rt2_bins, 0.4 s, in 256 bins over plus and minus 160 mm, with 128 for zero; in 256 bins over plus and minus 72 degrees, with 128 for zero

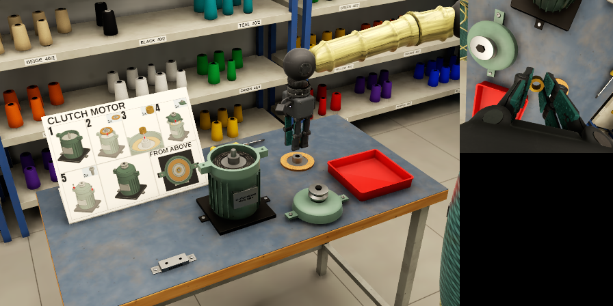R 712 -221 150, 0 0 -100, 94 -34 0, 22. Base. Camera -16 837 882, 59 -63 -52, -74 -67 -3

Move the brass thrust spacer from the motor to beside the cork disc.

0 126 124 64 128 128 128 253 128 128 128
